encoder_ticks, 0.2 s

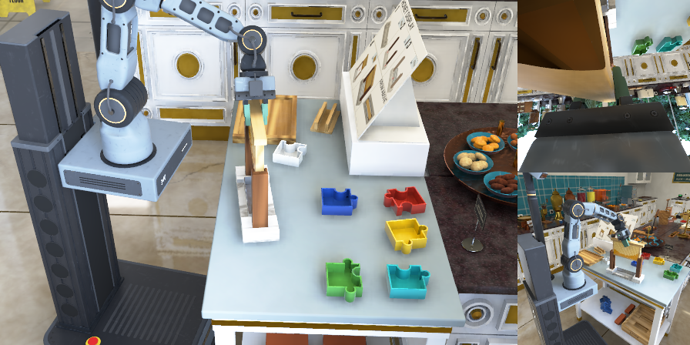R joints 0 1 113 -33 60 -94, 458 -87 1128, 17 -47 -87, 94 34 0, 29. Torso joints 517. Base. Camera 794 -1372 1909, -20 79 -58, 97 25 0
2046,2062,3328,1672,2730,977,29,517,0,0,2048

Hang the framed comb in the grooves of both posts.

2043,2082,3362,1652,2689,1007,0,517,0,0,2048
